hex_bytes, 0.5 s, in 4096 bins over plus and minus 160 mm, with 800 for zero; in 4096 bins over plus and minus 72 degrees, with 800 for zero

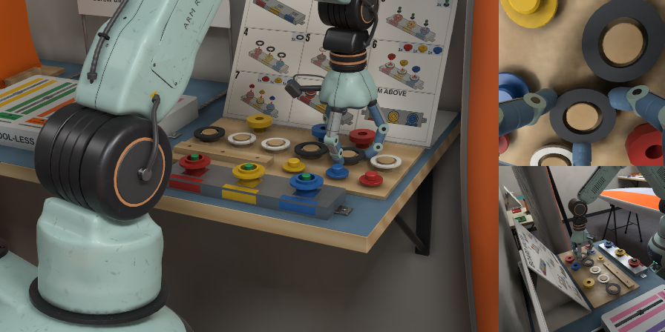R 143 556 1295, 0 100 0, 55 0 84, 51, tips 0 -32 147, 29 17 147, -30 18 146. Camera 1431, -2 41 91, 100 4 0

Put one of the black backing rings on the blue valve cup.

7E56A95BC800800800BDB8008008007F47FA7F6800800800
